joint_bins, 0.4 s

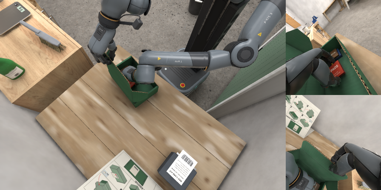R joints 61 21 -42 83 31 -89 50, 685 -11 279, -4 0 -100, 100 4 -4, 0, tips 17 38 123, 24 53 124, 6 52 125, -13 50 120. L joints 48 26 -52 72 77 -57 -50, 613 7 35, 8 1 -100, -7 100 0, 45, tips 17 -15 124, 26 -76 124, 6 -76 124, -15 -75 121. Torso joints 711. Base. Camera 783 318 754, -20 -27 -94, -76 65 -2

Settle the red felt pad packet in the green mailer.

128 128 128 128 128 128 128 0 128 128 128 128 128 128 128 128 128 128 128 128 110 144 128 162 88 143 195 79 128 128 128 128 128 128 128 128 128 128 128 128 128 128 128 128
